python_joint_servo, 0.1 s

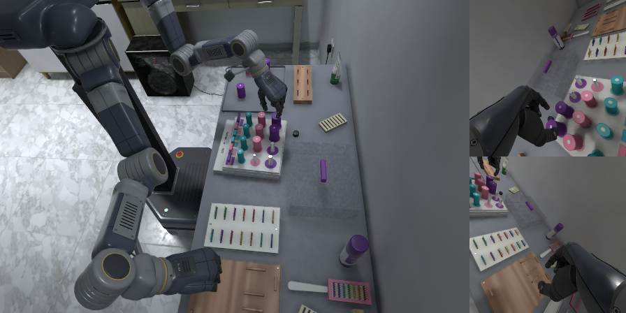R joints 61 60 15 54 26 -112 -83, 372 -632 246, 0 0 -100, 92 40 0, 17, tips 15 24 124, 15 69 126, 6 44 74, -10 40 66, -21 39 60. L joints -41 29 14 84 1 -76 -13, 501 -81 149, 1 0 -100, -77 64 -1, 25, tips 15 -19 124, 15 -74 126, 6 -43 72, -10 -40 62, -22 -39 57. Torso joints 635. Base. Camera 529 -756 881, -15 55 -82, 99 9 -12
right.servo_j([1.072, 1.044, 0.262, 0.936, 0.453, -1.959, -1.442])
right.gripper.move(0.017)
right.move_thumb(0.015, 0.024, 0.124)
right.move_index(0.015, 0.069, 0.126)
right.move_middle(0.006, 0.044, 0.074)
right.move_ring(-0.010, 0.040, 0.066)
right.move_little(-0.021, 0.039, 0.060)
left.servo_j([-0.712, 0.512, 0.240, 1.471, 0.023, -1.326, -0.232])
left.gripper.move(0.025)
left.move_thumb(0.015, -0.019, 0.124)
left.move_index(0.015, -0.074, 0.126)
left.move_middle(0.006, -0.043, 0.072)
left.move_ring(-0.010, -0.040, 0.062)
left.move_little(-0.022, -0.039, 0.057)
torso.move(0.635)
base.move(0.000, 0.000, 0.000)

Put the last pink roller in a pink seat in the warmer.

right.move_middle(0.006, 0.044, 0.073)
left.servo_j([-0.653, 0.396, 0.270, 1.613, 0.092, -1.375, -0.316])
left.move_middle(0.006, -0.043, 0.074)
left.move_ring(-0.010, -0.040, 0.064)
left.move_little(-0.021, -0.039, 0.059)
